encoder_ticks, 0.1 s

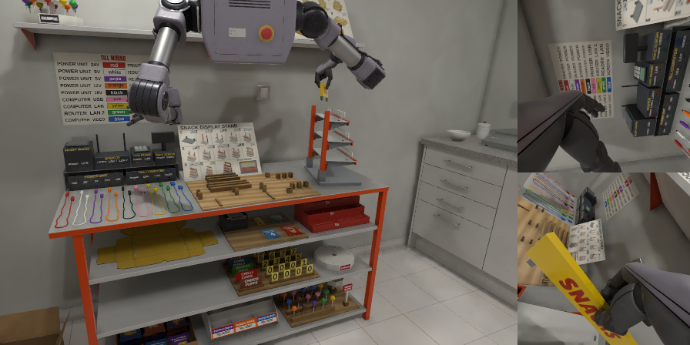R joints 21 55 108 76 -87 -52, 511 -442 475, 25 -20 -95, 40 91 -9, 7, tips 14 34 124, 21 56 125, 5 56 125, -12 43 56, -28 40 51. L joints -48 11 128 -70 -54 31, 235 436 354, 5 86 -51, -98 -6 -21, 96, tips 15 12 123, 26 -105 124, 5 -106 125, -16 -106 122, -40 -102 103. Torso joints 717. Base. Camera -1177 113 555, 95 -13 -29, -13 -99 2
2282,2670,3281,2913,1062,1454,7,14,34,124,21,56,125,5,56,125,-12,43,56,-28,40,51,1504,2174,3503,1255,1429,2402,96,15,12,123,26,-105,124,5,-106,125,-16,-106,122,-40,-102,103,717,0,0,2048

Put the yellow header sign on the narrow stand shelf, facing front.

2294,2667,3241,2978,1060,1337,0,17,52,118,20,45,121,5,49,121,-12,42,56,-27,40,51,1504,2174,3502,1254,1429,2403,96,15,12,123,26,-105,124,5,-106,125,-16,-106,122,-40,-102,103,717,0,0,2048
